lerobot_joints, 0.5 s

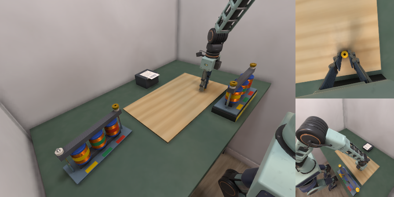R joints 43 42 6 100 0 34 -41, 457 -312 835, 10 1 -100, 5 -100 0, 26. Torso joints 349. Base. Camera 130 384 1276, 64 -52 -57, -68 -73 -9
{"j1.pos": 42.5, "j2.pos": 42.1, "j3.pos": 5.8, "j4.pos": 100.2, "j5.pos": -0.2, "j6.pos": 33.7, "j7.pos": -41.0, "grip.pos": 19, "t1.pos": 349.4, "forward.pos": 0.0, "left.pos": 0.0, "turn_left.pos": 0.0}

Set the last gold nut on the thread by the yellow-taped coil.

{"j1.pos": 42.4, "j2.pos": 37.5, "j3.pos": 6.0, "j4.pos": 100.4, "j5.pos": 0.1, "j6.pos": 38.0, "j7.pos": -40.6, "grip.pos": 12, "t1.pos": 349.4, "forward.pos": -0.1, "left.pos": -0.1, "turn_left.pos": 0.0}
